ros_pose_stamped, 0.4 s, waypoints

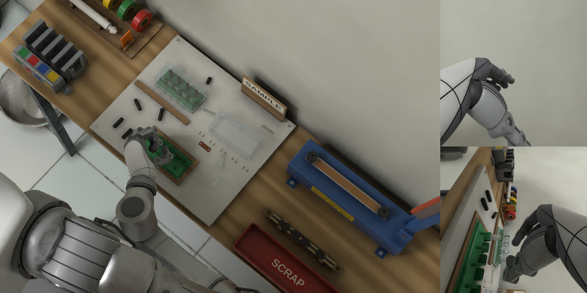R 421 -168 68, 77 -23 -59, 43 87 22, 9, tips 17 33 122, 18 69 123, 7 47 80, -11 43 71. L 441 54 699, 36 -89 -28, -91 -26 -33, 104, tips 9 10 133, 25 -112 135, 7 -113 135, -11 -113 131. Camera -13 -516 1665, 29 13 -95, 44 -90 1
right_pose: {position: {x: 0.4214, y: -0.1682, z: 0.0683}, orientation: {x: 0.252, y: 0.855, z: -0.003, w: 0.454}}
right_gripper: {position: 0.0092}
right_thumb: {thumb_x: 0.0167, thumb_y: 0.0327, thumb_z: 0.1223}
right_index: {index_x: 0.0185, index_y: 0.0691, index_z: 0.1235}
right_middle: {middle_x: 0.0066, middle_y: 0.0471, middle_z: 0.0803}
right_ring: {ring_x: -0.0108, ring_y: 0.0433, ring_z: 0.0710}
left_pose: {position: {x: 0.4414, y: 0.0541, z: 0.6988}, orientation: {x: 0.575, y: -0.557, z: 0.548, w: 0.243}}
left_gripper: {position: 0.1037}
left_thumb: {thumb_x: 0.0088, thumb_y: 0.0099, thumb_z: 0.1331}
left_index: {index_x: 0.0249, index_y: -0.1125, index_z: 0.1348}
left_middle: {middle_x: 0.0065, middle_y: -0.1125, middle_z: 0.1353}
left_ring: {ring_x: -0.0114, ring_y: -0.1132, ring_z: 0.1313}

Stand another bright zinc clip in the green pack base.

right_pose: {position: {x: 0.4203, y: -0.2004, z: 0.0699}, orientation: {x: 0.488, y: 0.781, z: 0.073, w: 0.383}}
right_thumb: {thumb_x: 0.0170, thumb_y: 0.0324, thumb_z: 0.1223}
right_index: {index_x: 0.0184, index_y: 0.0692, index_z: 0.1234}
right_middle: {middle_x: 0.0070, middle_y: 0.0472, middle_z: 0.0799}
right_ring: {ring_x: -0.0108, ring_y: 0.0433, ring_z: 0.0711}
left_pose: {position: {x: 0.4418, y: 0.0543, z: 0.6988}, orientation: {x: 0.575, y: -0.557, z: 0.548, w: 0.243}}
